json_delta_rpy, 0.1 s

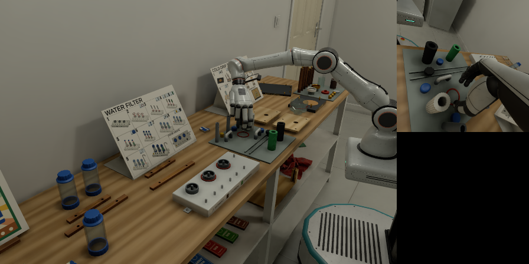R 676 75 851, 1 1 -100, -47 88 0, 58, tips 21 27 176, 33 106 178, 9 106 178, -14 57 94, -30 55 85. Base. Camera 322 1490 1517, 35 -83 -44, -92 -39 0

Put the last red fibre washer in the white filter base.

{"arm": {"position": {"x": 0.0, "y": -0.5, "z": -3.7}}}
